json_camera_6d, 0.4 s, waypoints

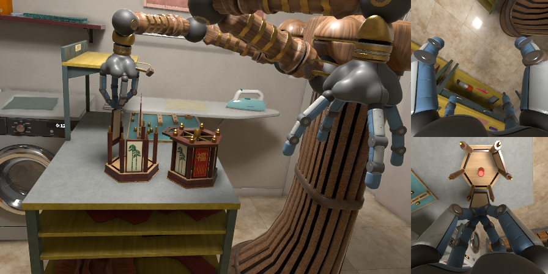R -318 -119 1117, -20 90 38, -85 4 -53, 1, tips 0 -10 176, 11 -2 177, -1 11 176, -10 1 176. L 273 32 614, -11 94 33, -2 -33 94, 195, tips 0 110 179, 110 0 179, 0 -110 179, -110 0 179. Base. Camera 544, 10 -94 -33
{"right": {"position": [-0.318, -0.119, 1.117], "rotation": [0.488, 0.430, -0.759, -0.850, 0.037, -0.525], "gripper": 0.001, "thumb": [0.000, -0.010, 0.176], "index": [0.011, -0.002, 0.177], "middle": [-0.001, 0.011, 0.176], "ring": [-0.010, 0.001, 0.176]}, "left": {"position": [0.273, 0.032, 0.614], "rotation": [-0.994, -0.094, -0.057, -0.022, -0.335, 0.942], "gripper": 0.195, "thumb": [0.000, 0.110, 0.179], "index": [0.110, 0.000, 0.179], "middle": [0.000, -0.110, 0.179], "ring": [-0.110, 0.000, 0.179]}, "base": [0.000, 0.000, 0.000]}

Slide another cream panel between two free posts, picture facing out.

{"right": {"position": [-0.324, -0.058, 1.140], "rotation": [0.489, 0.428, -0.760, -0.850, 0.036, -0.526], "gripper": 0.000, "thumb": [0.000, 0.011, 0.161], "index": [-0.023, 0.000, 0.150], "middle": [0.000, -0.021, 0.151], "ring": [0.023, 0.000, 0.150]}, "left": {"position": [0.274, 0.032, 0.614], "rotation": [-0.994, -0.094, -0.057, -0.022, -0.334, 0.942], "gripper": 0.195, "thumb": [0.000, 0.110, 0.179], "index": [0.110, 0.000, 0.179], "middle": [0.000, -0.110, 0.179], "ring": [-0.110, 0.000, 0.179]}, "base": [0.000, 0.000, 0.000]}
